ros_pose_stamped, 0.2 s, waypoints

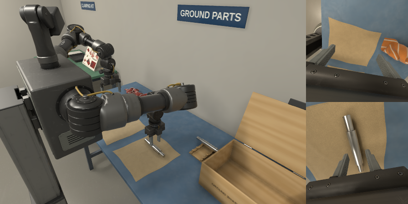R 461 -88 60, 0 0 -100, 100 -1 0, 44. L 420 331 232, 0 0 -100, 100 0 0, 110. Base. Camera -59 -743 803, 53 69 -49, 78 -62 -1
right_pose: {position: {x: 0.4611, y: -0.0881, z: 0.0601}, orientation: {x: 0.712, y: 0.702, z: -0.001, w: 0.002}}
right_gripper: {position: 0.0436}
left_pose: {position: {x: 0.4198, y: 0.3307, z: 0.2316}, orientation: {x: -0.706, y: -0.708, z: 0.000, w: 0.001}}
left_gripper: {position: 0.1100}
base: {forward: 0.0000, left: 0.0000, turn_left: 0.000}

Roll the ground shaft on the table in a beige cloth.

right_pose: {position: {x: 0.4621, y: -0.0884, z: 0.0669}, orientation: {x: 0.712, y: 0.702, z: -0.001, w: 0.002}}
left_pose: {position: {x: 0.4200, y: 0.3308, z: 0.2316}, orientation: {x: -0.706, y: -0.708, z: 0.000, w: 0.001}}
